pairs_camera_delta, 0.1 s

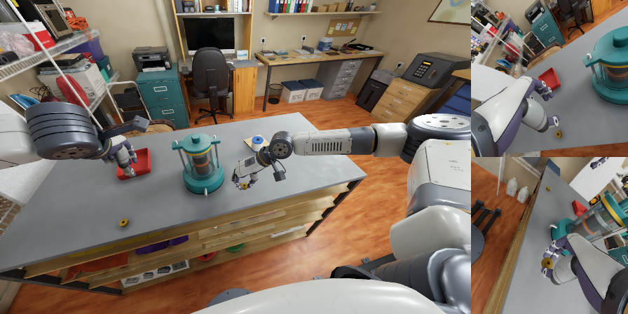R 36 110 608, 0 71 71, -100 -1 1, 17, tips 15 31 124, 24 62 125, 5 64 126, -10 43 56, -22 42 51. L -302 27 455, 0 70 71, 46 63 -63, 40, tips 15 -19 124, 23 -74 125, 6 -75 125, -10 -40 66, -21 -39 60. Base. Camera 569, 0 -70 -71

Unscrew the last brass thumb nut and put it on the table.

R: position x=+6 y=+15 z=+8 rotation rx=+0.0 ry=-1.1 rz=-1.1 grip=-15 thumb thumb_x=+2 thumb_y=+20 thumb_z=-7 index index_x=-2 index_y=-9 index_z=-3 middle middle_x=+0 middle_y=-12 middle_z=-5 ring ring_x=+0 ring_y=+0 ring_z=+0 little little_x=+1 little_y=-1 little_z=+1 | L: position x=+15 y=-20 z=-3 rotation rx=+0.0 ry=+7.4 rz=+7.5 grip=+1 thumb thumb_x=+0 thumb_y=+1 thumb_z=+0 index index_x=+0 index_y=+0 index_z=-1 middle middle_x=+0 middle_y=-1 middle_z=+0 ring ring_x=+0 ring_y=+0 ring_z=+0 little little_x=+0 little_y=+0 little_z=+0
